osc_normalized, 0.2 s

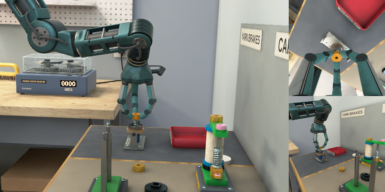R 474 -188 93, 0 0 -100, -24 -97 0, 24, tips 0 -21 153, 17 10 152, -17 10 152. Camera 105 -1197 365, 36 91 -20, 93 -36 3

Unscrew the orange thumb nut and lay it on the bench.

[0.002, -0.002, 0.000, 0.002, 0.001, 0.025, 0.84, 0.000, -0.071, 0.028, 0.072, 0.047, 0.038, -0.072, 0.044, 0.037]
